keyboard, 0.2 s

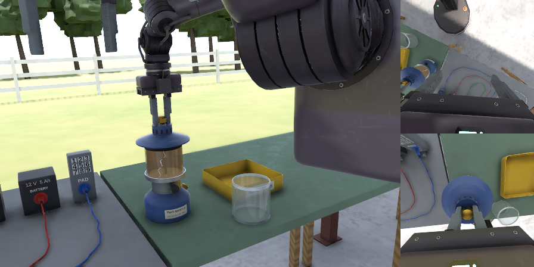R -112 178 860, 0 100 0, 89 0 45, 24. L -184 -15 501, 0 100 0, -63 0 -78, 110. Base. Camera 452, -1 25 97, 100 4 0

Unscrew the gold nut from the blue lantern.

R> q24 x11
